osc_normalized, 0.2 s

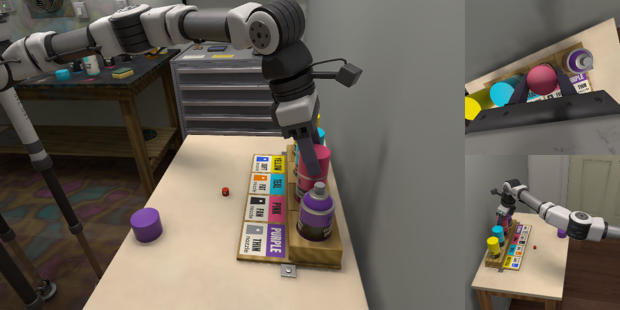R 920 -317 978, 31 -13 -94, -38 -92 0, 51. Camera 766 -722 1248, 3 85 -52, 100 -6 -6

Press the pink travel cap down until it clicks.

[0.002, 0.000, 0.011, 0.000, 0.000, 0.000, 0.19]
